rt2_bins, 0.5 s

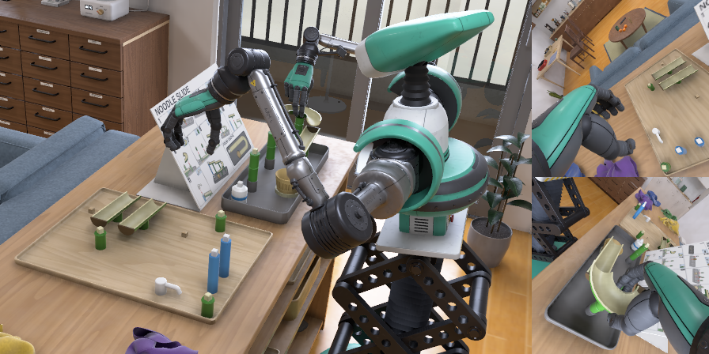R 419 -381 164, -3 2 -100, -3 100 2, 37, tips 15 20 124, 23 73 125, 7 73 125, -10 42 56, -22 42 51. L 433 388 370, 0 -1 -100, -100 -1 0, 50, tips 15 -14 124, 21 -79 126, 4 -80 125, -12 -80 122, -27 -82 109. Base. Camera -63 1532 975, 25 -84 -47, -94 -33 9

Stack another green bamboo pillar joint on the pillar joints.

0 128 128 132 128 128 128 94 128 119 128 128 138 128 128 137 128 128 127 134 127 127 132 128 128 128 128 128 128 121 128 128 128 128 128 128 128 128 128 128 128 128 128 128 128 128 128 128
